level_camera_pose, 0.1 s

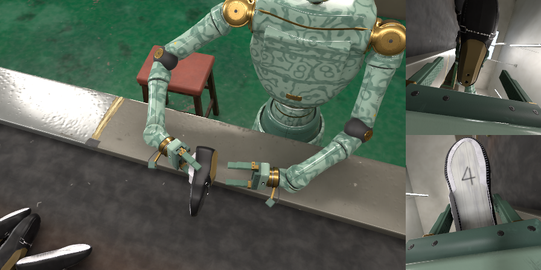R -71 1129 642, 70 8 -71, -7 100 5, 75. L 37 1132 635, -100 -5 8, 5 -100 -4, 110. Camera 2015, -4 82 57, 100 5 0
R482782410570508429493600505075 L509783409400495508505400496110

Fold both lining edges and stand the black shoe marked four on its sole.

R482782410570508429494600504065 L506783409
